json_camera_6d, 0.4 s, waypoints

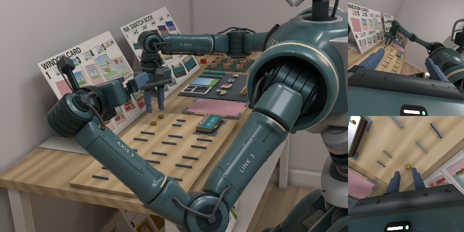R -60 -28 1626, 6 93 35, -85 24 -47, 32. L -116 -63 1082, 31 -30 90, 89 -24 -39, 110. Base. Camera 652, -5 -93 -37
{"right": {"position": [-0.060, -0.028, 1.626], "rotation": [0.526, 0.270, -0.807, -0.848, 0.237, -0.474], "gripper": 0.032}, "left": {"position": [-0.116, -0.063, 1.082], "rotation": [-0.336, -0.922, -0.191, 0.889, -0.244, -0.388], "gripper": 0.110}, "base": [0.000, 0.000, 0.000]}

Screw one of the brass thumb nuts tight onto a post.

{"right": {"position": [-0.066, 0.011, 1.643], "rotation": [0.578, 0.280, -0.767, -0.815, 0.253, -0.522], "gripper": 0.032}, "left": {"position": [-0.116, -0.063, 1.082], "rotation": [-0.336, -0.922, -0.191, 0.889, -0.244, -0.388], "gripper": 0.110}, "base": [0.000, 0.000, 0.000]}
